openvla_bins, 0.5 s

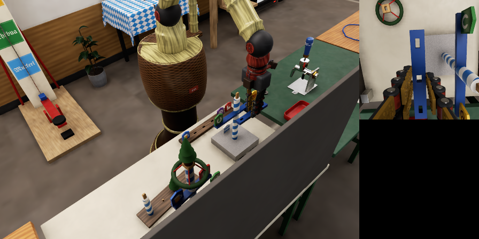R 281 -40 1029, 11 71 69, -60 -51 62, 21. Base. Camera 1012, -10 -71 -69

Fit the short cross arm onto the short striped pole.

97 73 125 127 125 126 0 128 128 128
